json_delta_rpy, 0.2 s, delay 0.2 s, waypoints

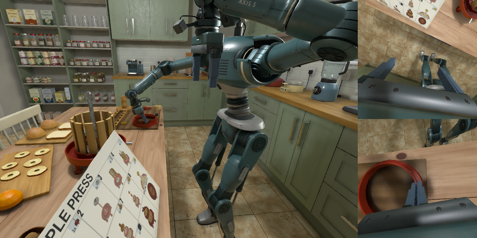R 445 -335 52, -41 2 -91, 6 100 0, 3. L 329 306 420, 0 0 -100, 0 -100 0, 110. Base. Camera 545 781 490, -27 -90 -35, -96 28 2

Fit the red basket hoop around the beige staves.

{"right": {"position": {"x": 0.8, "y": 0.6, "z": 22.9}, "rotation": {"roll": -0.1, "pitch": 0.2, "yaw": -0.7}, "grip": 0.00}, "left": {"position": {"x": -0.1, "y": 0.1, "z": 0.0}}, "base": {"forward": -0.2, "left": 0.1, "turn_left": 0.0}}
